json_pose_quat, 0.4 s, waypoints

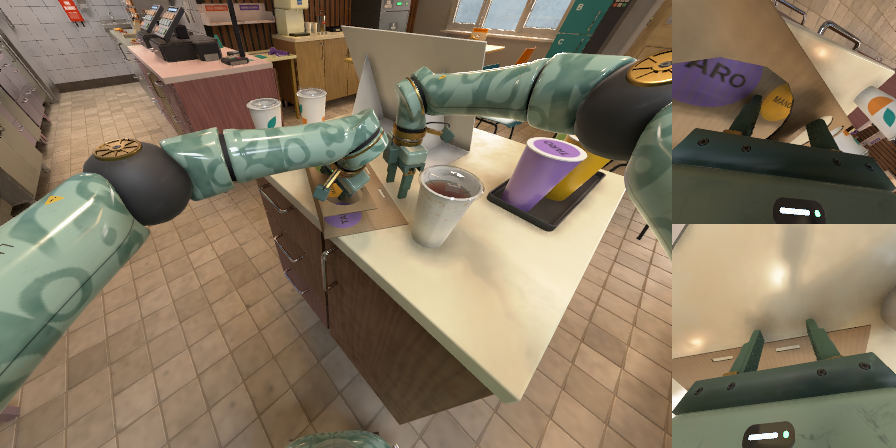R 629 -191 21, 1 0 -100, -98 -19 -1, 60. L 625 -28 34, 55 17 -81, 59 61 53, 59. Base. Camera 164 -5 362, 70 -5 -71, -6 -100 0
{"right": {"position": [0.629, -0.191, 0.021], "rotation": [0.003, -0.770, 0.638, -0.006], "gripper": 0.060}, "left": {"position": [0.625, -0.028, 0.034], "rotation": [0.228, 0.391, 0.868, 0.202], "gripper": 0.059}, "base": [0.000, 0.000, 0.000]}

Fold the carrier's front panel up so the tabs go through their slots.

{"right": {"position": [0.630, -0.185, 0.009], "rotation": [0.001, -0.781, 0.624, -0.002]}, "left": {"position": [0.624, -0.029, 0.024], "rotation": [0.229, 0.387, 0.870, 0.202]}}
